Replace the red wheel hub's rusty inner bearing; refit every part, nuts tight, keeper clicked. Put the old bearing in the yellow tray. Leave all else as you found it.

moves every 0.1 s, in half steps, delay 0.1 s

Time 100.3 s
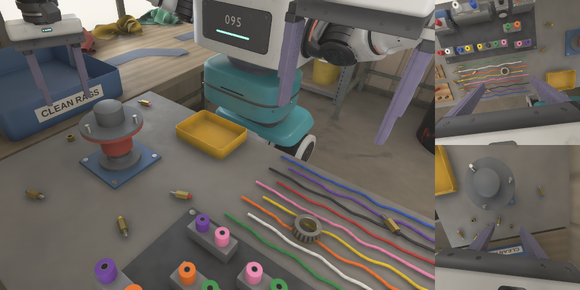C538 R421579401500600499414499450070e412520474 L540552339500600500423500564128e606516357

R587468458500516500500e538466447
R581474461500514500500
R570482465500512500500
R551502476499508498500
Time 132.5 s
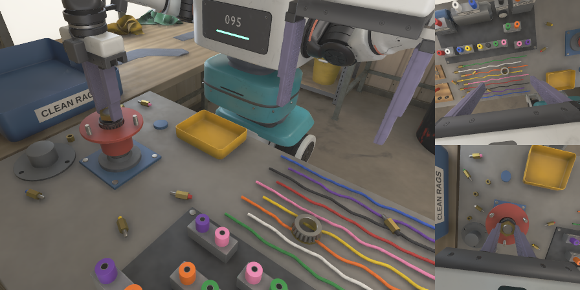C538 R444583389500600500595500468037e416529457 L540552339500600500423500564128e606516357

R499498498500416500512
R499498498500450500500
R499498498500482500500
hold
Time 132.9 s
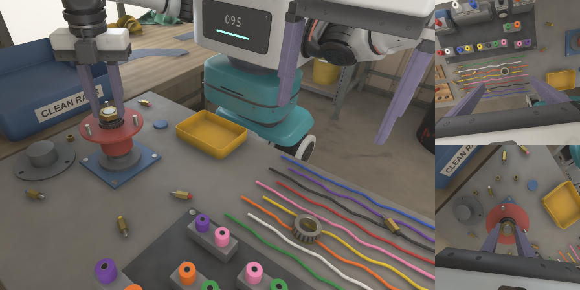C538 R444583389500600500600500508049e416531457 L540552339500600500423500564128e606516357

R501502502500504500500
R500502500500528500500
R500500500500556500500e502488504
R500498500500582500500
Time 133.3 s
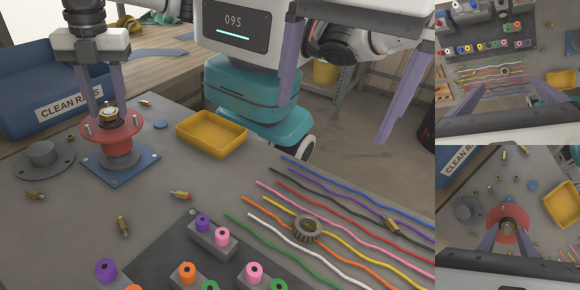C538 R444583389500600500600500494049e416530457 L540552339500600500423500564128e606516357

R500500500500600500500
R500500500499606498500
R500500500500608500500
R500500500500610500500e504482505
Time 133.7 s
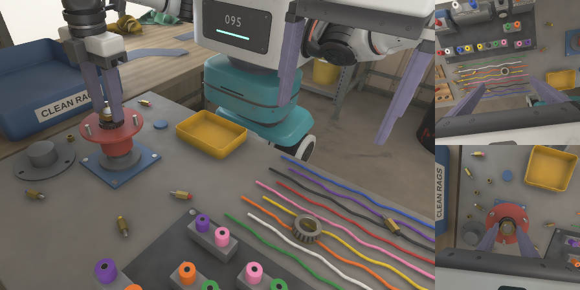C538 R444583389500600500569500428049e416528458 L540552339500600500423500564128e606516357

R502500499500610500500
R500500500500608500500
R500500500499608498500
R500500500499610498500e503482507
